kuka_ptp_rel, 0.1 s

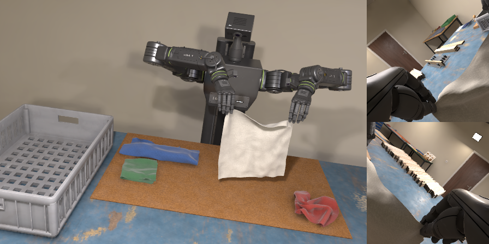R joints 118 32 -97 99 73 -55 60, 584 -16 297, 25 19 -95, 90 32 30, 0, tips 11 38 105, 18 43 106, 2 40 107, -11 38 103, -23 40 92. L joints 123 58 -102 104 84 -52 32, 584 211 298, 29 -11 -95, -89 33 -31, 0, tips 13 -38 104, 16 -48 106, 3 -46 106, -11 -40 102, -23 -41 92. Torso joints 620. Base. Camera 1856 -92 807, -91 -6 -41, -11 99 10

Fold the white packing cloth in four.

; hold
